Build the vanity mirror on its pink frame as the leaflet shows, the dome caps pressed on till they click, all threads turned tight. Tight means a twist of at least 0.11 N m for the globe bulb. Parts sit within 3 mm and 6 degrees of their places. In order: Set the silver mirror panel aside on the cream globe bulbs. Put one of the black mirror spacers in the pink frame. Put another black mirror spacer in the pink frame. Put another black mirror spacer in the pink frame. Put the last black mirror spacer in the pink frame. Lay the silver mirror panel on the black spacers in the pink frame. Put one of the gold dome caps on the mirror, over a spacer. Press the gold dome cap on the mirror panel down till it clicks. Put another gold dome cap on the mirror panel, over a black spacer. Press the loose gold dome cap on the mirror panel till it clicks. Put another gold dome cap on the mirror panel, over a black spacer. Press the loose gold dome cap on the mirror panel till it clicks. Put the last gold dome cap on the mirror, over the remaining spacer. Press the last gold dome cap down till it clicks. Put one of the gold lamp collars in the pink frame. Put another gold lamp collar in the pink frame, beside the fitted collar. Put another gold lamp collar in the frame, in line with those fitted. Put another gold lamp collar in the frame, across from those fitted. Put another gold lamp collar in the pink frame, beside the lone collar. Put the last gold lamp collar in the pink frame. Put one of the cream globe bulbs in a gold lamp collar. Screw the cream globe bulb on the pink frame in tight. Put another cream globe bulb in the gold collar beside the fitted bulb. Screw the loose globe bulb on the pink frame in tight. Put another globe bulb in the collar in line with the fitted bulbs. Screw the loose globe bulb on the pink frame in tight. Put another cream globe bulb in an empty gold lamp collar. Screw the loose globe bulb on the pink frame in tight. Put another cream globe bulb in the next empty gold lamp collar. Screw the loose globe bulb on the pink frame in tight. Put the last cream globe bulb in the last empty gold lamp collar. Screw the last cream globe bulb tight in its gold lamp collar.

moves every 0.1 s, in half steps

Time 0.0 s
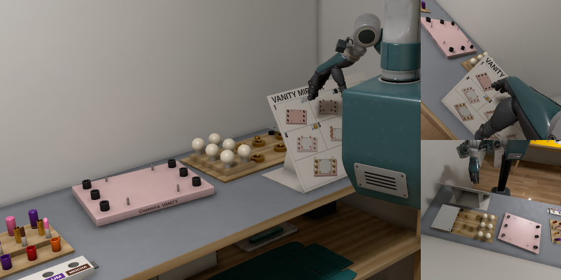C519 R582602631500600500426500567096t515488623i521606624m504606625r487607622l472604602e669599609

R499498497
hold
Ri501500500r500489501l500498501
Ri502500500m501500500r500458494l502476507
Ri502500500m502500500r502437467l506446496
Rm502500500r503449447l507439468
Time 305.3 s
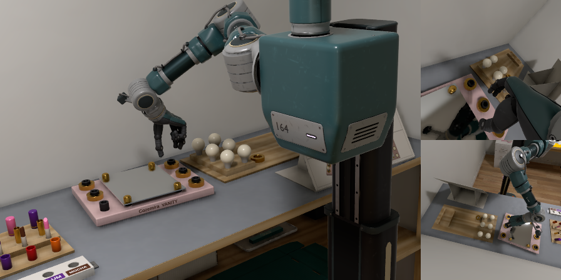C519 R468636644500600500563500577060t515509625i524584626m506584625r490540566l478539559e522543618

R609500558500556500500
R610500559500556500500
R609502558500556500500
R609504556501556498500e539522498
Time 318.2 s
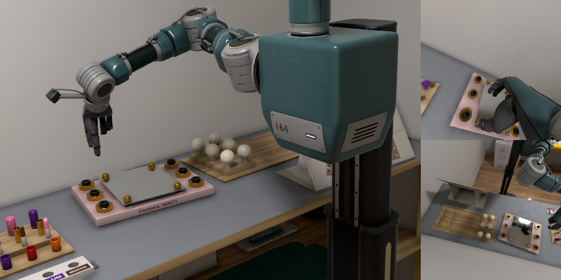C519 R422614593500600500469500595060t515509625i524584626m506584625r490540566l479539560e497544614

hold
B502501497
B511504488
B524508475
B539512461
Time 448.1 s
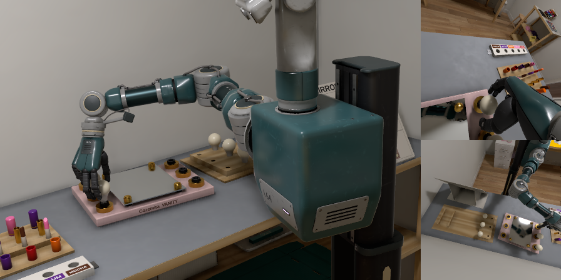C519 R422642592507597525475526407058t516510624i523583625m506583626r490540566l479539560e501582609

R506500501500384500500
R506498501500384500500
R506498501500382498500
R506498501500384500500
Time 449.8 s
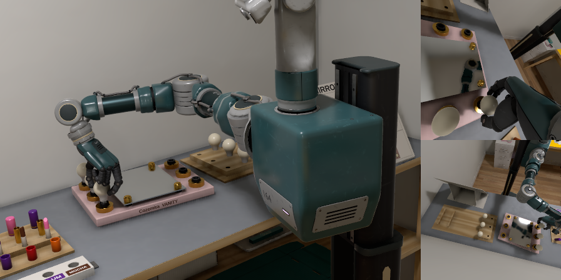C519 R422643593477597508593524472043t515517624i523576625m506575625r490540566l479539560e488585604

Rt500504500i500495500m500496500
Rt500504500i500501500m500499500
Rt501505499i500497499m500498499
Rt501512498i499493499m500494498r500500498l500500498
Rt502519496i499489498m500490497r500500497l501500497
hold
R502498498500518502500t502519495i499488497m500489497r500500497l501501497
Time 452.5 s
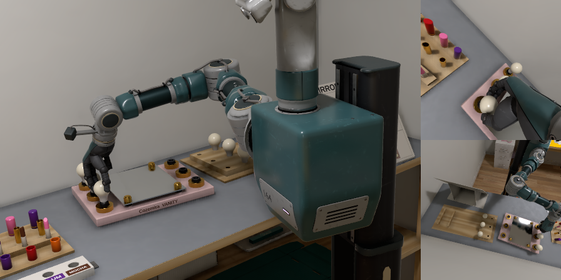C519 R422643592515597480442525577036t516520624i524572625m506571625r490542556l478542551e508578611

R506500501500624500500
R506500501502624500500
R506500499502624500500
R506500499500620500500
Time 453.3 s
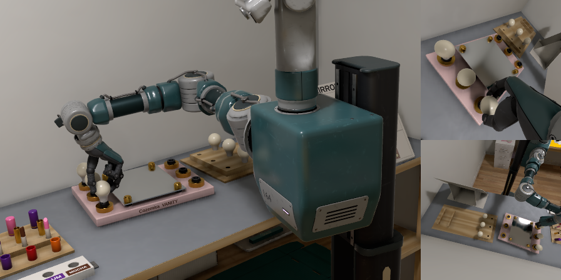C519 R422643593482597483568524569036t513520624i524572625m506571625r490543556l478542551e492583606

hold
hold
Rt503514498i499494499m500494499
R502498498500498500500t501503500i500498500m500499500
Rt500499500i500501500m500501500
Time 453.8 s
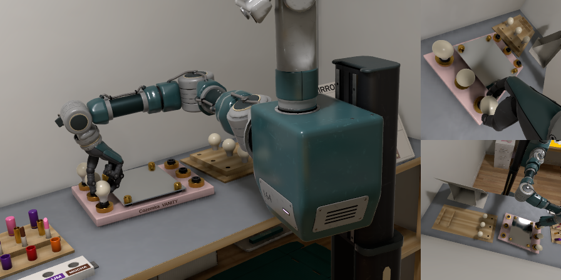C519 R422643593482597483569524569038t514519624i524572626m506572626r490543556l478542551e492583606

R502500498500496500500t500499500i500501500m500501500
R500500500500484500500t500498500i500502500m500502500
R500500500500464500500t500498500i500502500m500502500
R500498500500428500500t500494500i500507500m500507500r500499502l500499501
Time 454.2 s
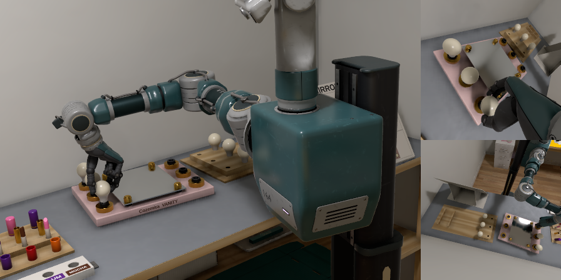C519 R422643593485597481560524576042t514517624i524574626m506574626r490543556l478542551e492583606

R500498500500396500500t501492500i500509500m500509500r500498506l501498505
R500498500500380500500t501494500r500499504l500499504e550488519
R498498500500376500500t501497500r500499503l501498504
R496498498500376500500r500499505l500499504
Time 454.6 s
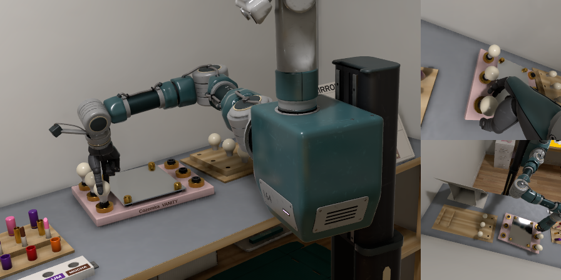C519 R422643593506597476479525595057t514510624i524583626m506583626r490541561l478539555e501581609

R498498496500374500500l501499504
R499498494500374502500r500500504l500501503
R498498496500376502500l501500502
R501498494500382500500e532498505
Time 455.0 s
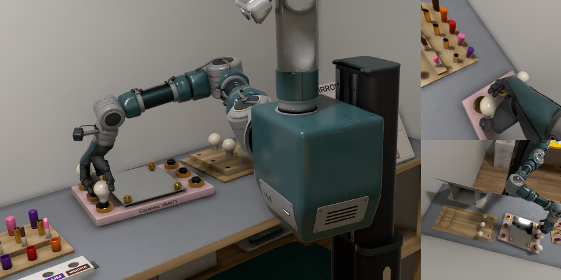C519 R422643592522597489414525545058t515510624i524583626m506583626r490540566l479539559e511577611

R501498494498388500500
R501498494498390500500
R500500496500392500500
R503500494500390502500
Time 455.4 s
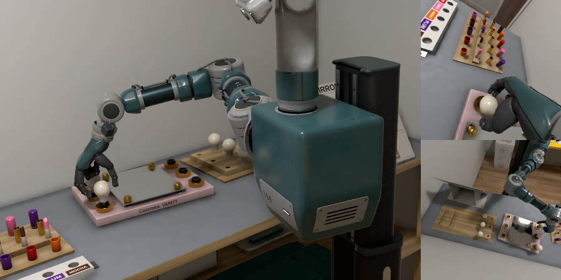C519 R422643592525597507407526473058t515510624i524583626m506583626r490540566l479539560e512577611

R505498494500388502500
R505498494500386500500
R505498494500380500500
R505498494500376500500
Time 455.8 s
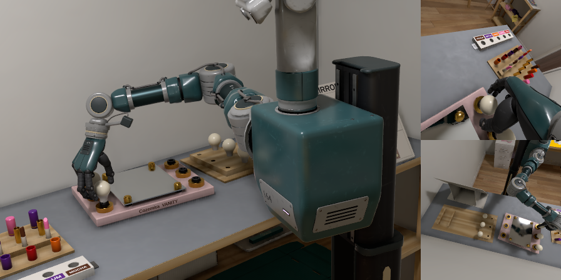C519 R422643592512597522455525414058t515510624i524583626m506583626r490540566l479539560e506580610

R506498497500374500500
R508498499500374500500
R508500501500374500500
R508500503500376500500
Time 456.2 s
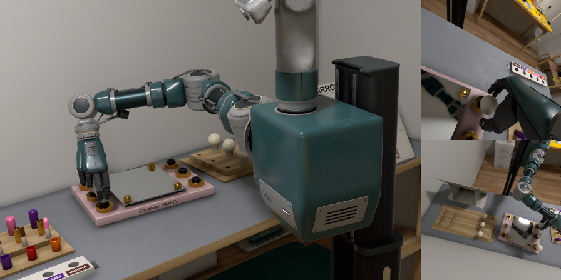C519 R422643592491597523537525411058t515510624i524583626m506583626r490540566l479539560e495583608

R506500503502376500500
R506498503502380500500
R504498502502394498500
R504498502502418498500
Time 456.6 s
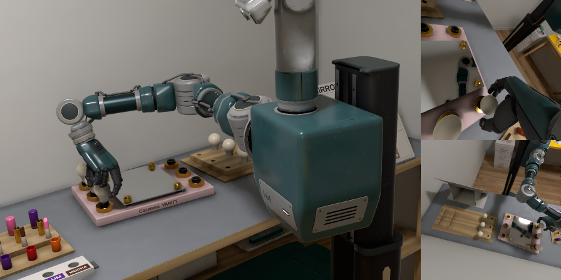C519 R422643593477597510590525463058t515510624i524583626m506583626r490540566l479539560e489585605

R502500500500456500500
R504500500500484500500
hold
R502498498
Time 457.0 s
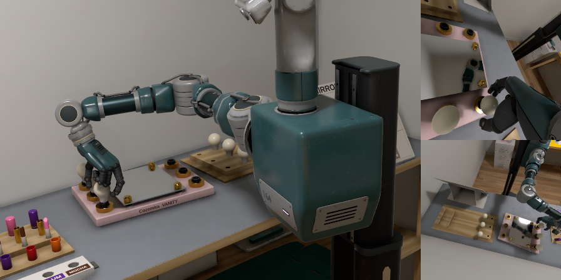C519 R422643593477597507594524475058t515510624i524583626m506583626r490540566l479539560e488585605

Rt500501500i500499500m500499500
Rt500505500i500495500m500495500
hold
Rt500505500i500495500m500495500
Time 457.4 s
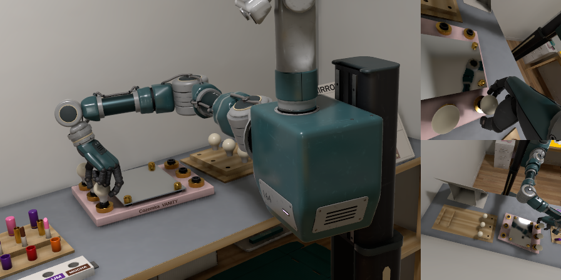C519 R422643593477597507594524475050t515514625i524579626m506579626r490540566l479539560e488585604

Rt500504500i500495500m500494500
Rt500504500i500494500m500494500
Rt500504500i500494500m500494500
Rt500504500i499499500m500500499
Rt500504500
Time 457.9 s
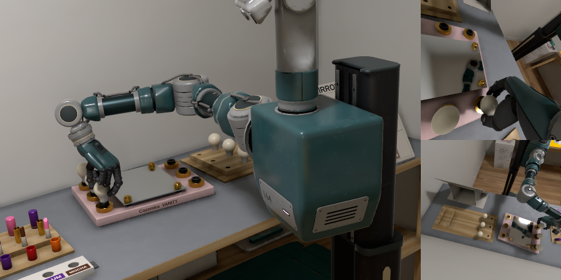C519 R422643593477597507594524475041t515519625i524575626m506575626r490540566l479539560e488585604

Rt500504499i499495499m500496499
Rt501511498i499490498m500491498r500500498l500500498
Rt502517496i499487497m500487497r500500497
R502498498500502500500t502519496i499487498l501500497
R502498498500516500500r500500497l501501497
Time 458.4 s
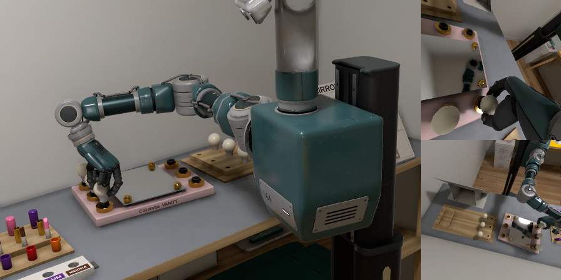C519 R422643593477597507594524475037t515521624i524573625m506573625r490540563l479539558e488585604

R502496496500538500500r500500497
R500498496500570502500l500500498
R500498496500600502500r500500497l500500498
R498498496500616500500
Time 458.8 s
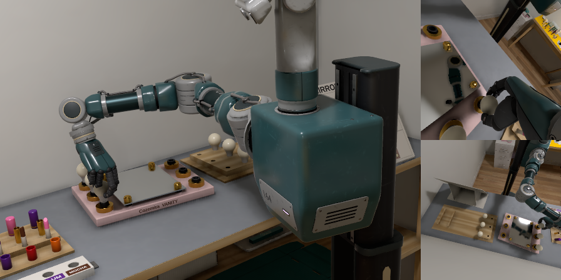C519 R422643593482597517574525437037t515520624i524573626m507573625r490540560l479539555e490584605

R496498496500622500500r500501497l500501498
R496498496500622502500
R496498498500622502500
R496498500500620502500t500519495r500501498l500501498
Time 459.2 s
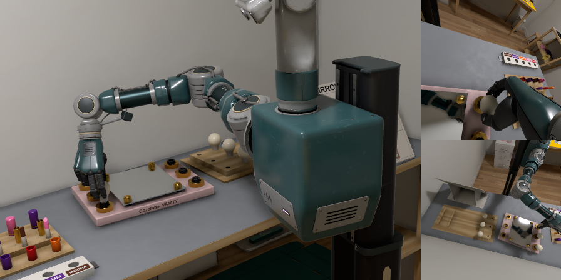C519 R422644592503597525491525404037t516520624i524572626m507572625r490541558l479540553e498581608

R496498500500620500500e553482513
R498498502500620500500
R498498502500618502500r499502499l500501500
R498498502502614502500e538480506
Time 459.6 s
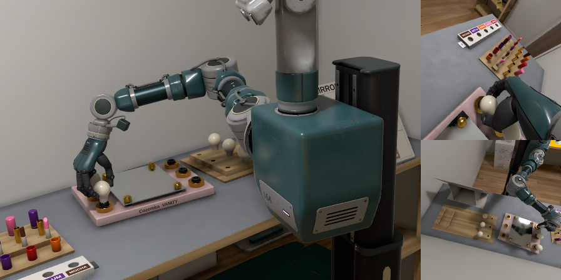C519 R422644592521597515423526441037t516520624i524572626m507572625r490542556l478542551e508577611

R500498502500610502500
R500498504500608500500
R502498504500606500500
R502498504500606500500e500496500
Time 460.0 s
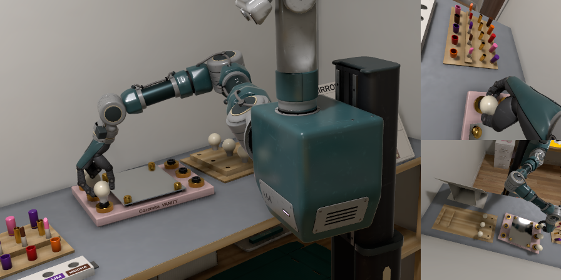C519 R422644592525597498404525509037t515520624i524572626m507572625r489543556l478542551e512573611

R502498502500610500500
R504498502500614500500
R504498502502618500500
R506498503502622500500
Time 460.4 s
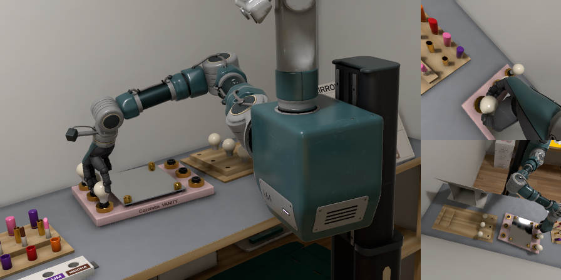C519 R422644592516597481439525575037t515520624i524572626m507572625r489543556l478542551e509574611

R506498503500622500500
R506498501500622500500
R506496501500622500500
R506496499500620500500
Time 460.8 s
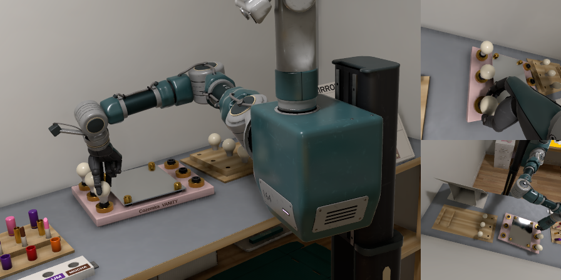C519 R422644593496597476516525596037t514519624i524571626m507572625r489543556l478542551e499579609

R506496497500606500500
R506496497500588500500
R504496496500554500500
R504496498500524500500
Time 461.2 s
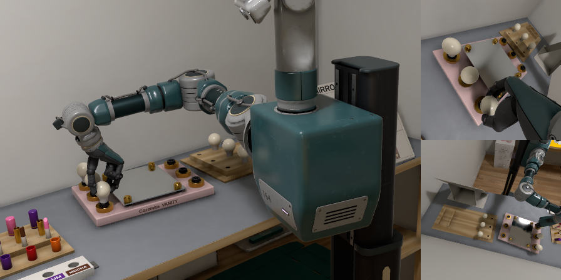C519 R422644593485597482560524576037t514520624i524571626m506572625r489543556l478542551e493583607

R502496498
hold
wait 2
Rt503520496i499491498m499491498
hold
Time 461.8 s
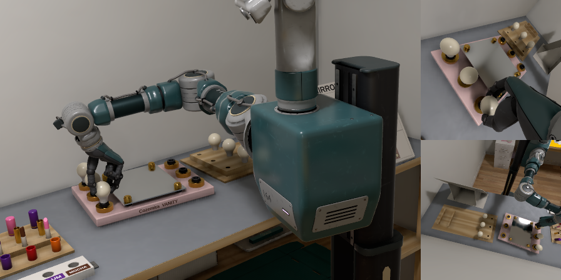C519 R422644593484597482562524575037t514520624i524572626m506572626r489543556l478542551e492583606

R502494498
hold
hold
Rt502515497i499492498m500492497
R502496498500498500500t501506499i499497499m500497499
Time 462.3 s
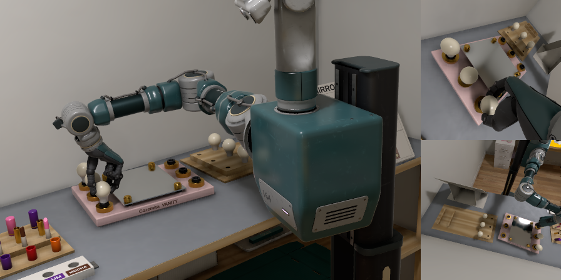C519 R422644593484597482562524575037t515520624i525572626m506573626r489543556l478542551e492583606

Rt500499500i500501500m500501500
R502496498500494500500t500499500i500501500m500501500
R502496498500484500500t500498500i500501500m500501500
R502498500500466500500t500498500i500502500m500502500
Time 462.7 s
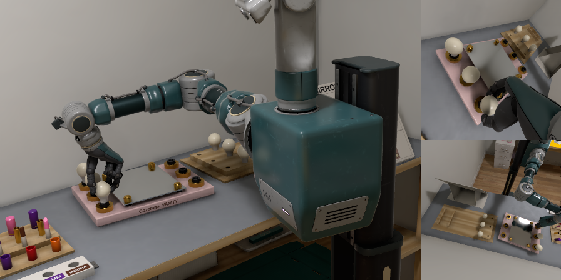C519 R422643593486597481556524579041t515518624i525574626m505575626r489543556l478542551e492583606

R500498500500434500500t500495500i500506500m500505500r500499501l500500501
R500498500500404500500t500491500i499510499m500509499r500498504l501498503
R500498500500388500500t500493500m501507499r500499503l501497504e547476515
R498500500500384500500i499504499r500499506l500499504
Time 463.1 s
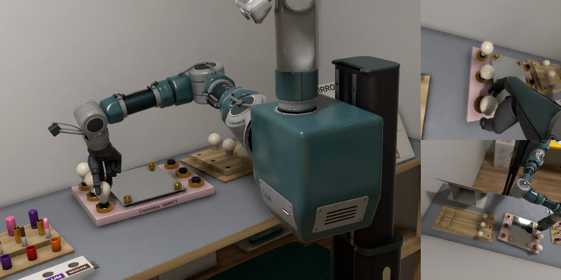C519 R422643593499597476505524597057t514511624i524583625m506583625r490541559l478540554e499579609

R496498498498384500500l500500502
R498498496500386500500i500499500r500500502l500500502
R501498494500386500500r500500502l501500502e545484508
R501498494500386500500r500500502
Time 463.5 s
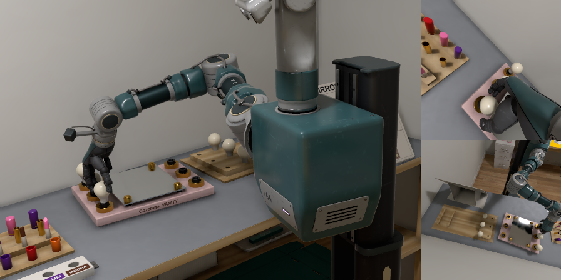C519 R422643592518597482434525571059t514510624i524583625m506584625r490541563l478540557e508574610

R499498494498386502500l501500502
R500500496500388502500r500500502
R500498496500392500500
R503498494500394500500r500499501l500499501
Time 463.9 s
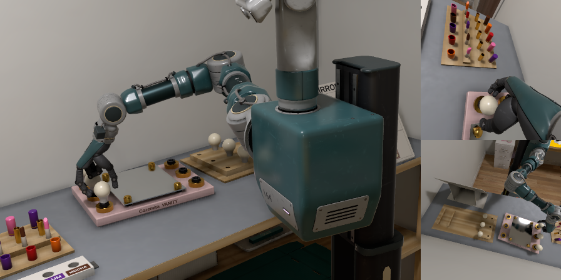C519 R422643592526597501403526495059t514510624i524583625m506584625r490541565l479540559e512573611

R503498492498394500500
R503500494500392500500
R505500494500388500500
R505498494500386502500
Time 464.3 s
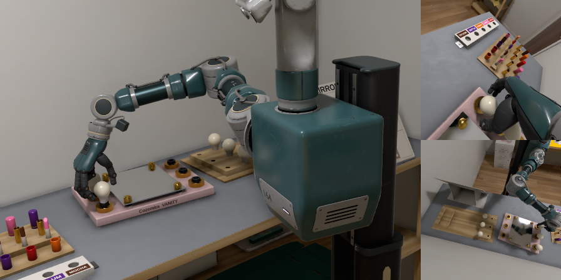C519 R422644592518597518434526430059t514510624i524583625m506584625r490540566l478539559e508576611

R506498497500384500500
R506498497500384500500
R506498497500384500500
R506498499500384500500
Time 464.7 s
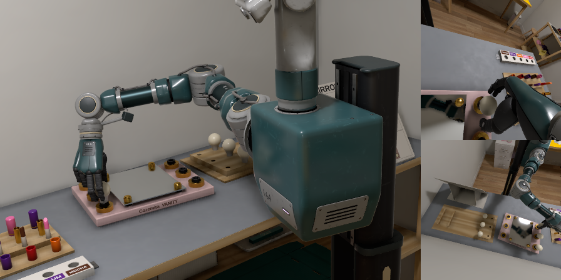C519 R422643592499597525505525403059t514510624i524583625m506584625r490540566l478539559e499580609

R506500501500384500500
R506500503500386500500
R506498503500396500500
R506498503502410500500
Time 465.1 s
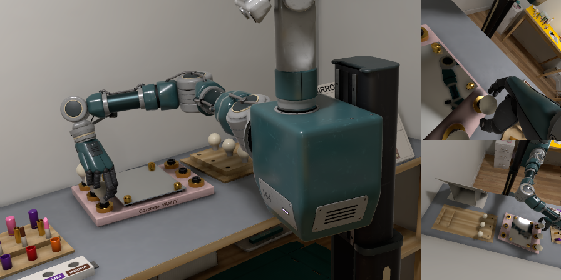C519 R422643592482597517570525433059t514510624i524583625m506584625r490540566l478539559e491584606

R504498500502438500500
hold
R502500498500494500500
hold
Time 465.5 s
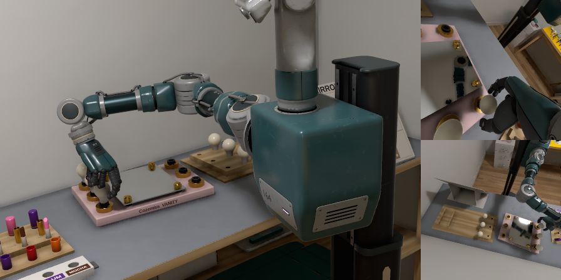C519 R422643592479597514582525448059t514510624i524583625m506584625r490540566l478539559e489584605

hold
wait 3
R504500500
hold
hold
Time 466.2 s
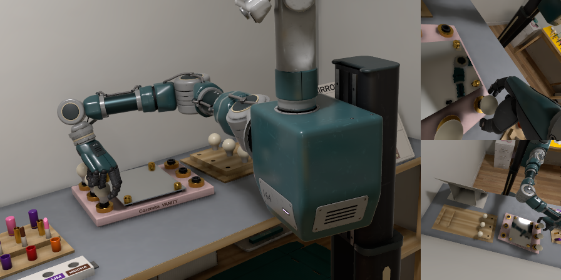C519 R422644593479597514582525448059t514510624i524583625m506584625r490540566l478539559e489584605

R502498498
hold
Rt501504500i500496500m500497500
Rt501506500i500494500m500495500
Rm500495500
Rt500504500i500495500m500495500
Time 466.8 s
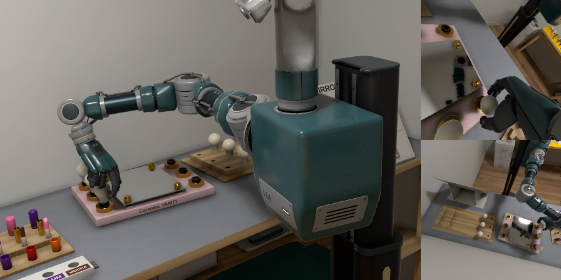C519 R422644593479597514582525448049t515515624i524578625m506580625r490540566l478539559e489584605

Rt500504500i500495500m500495500
Rt500504500m500495500
Rt500504500i500496500m500495500
Rt500504500i500501500m500495500
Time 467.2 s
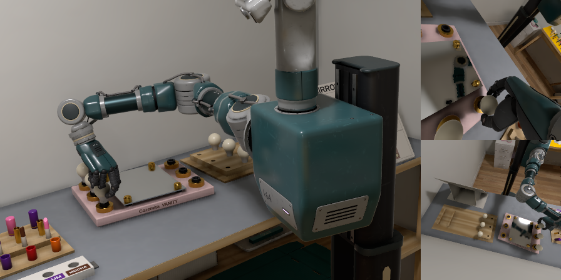C519 R422644593479597514582525448040t515519624i524574625m506574625r490540566l478539559e489584605

Rt500504500m500499500
Rt500505499i499497500m500497499
Rt501514497i499492499m500493497r500500497l501501498
Rt501516497i499491499m500491497
R502498498500504500500r500500497l501501497
R502498496500524500500t501516497i499491499m499491498r500500497
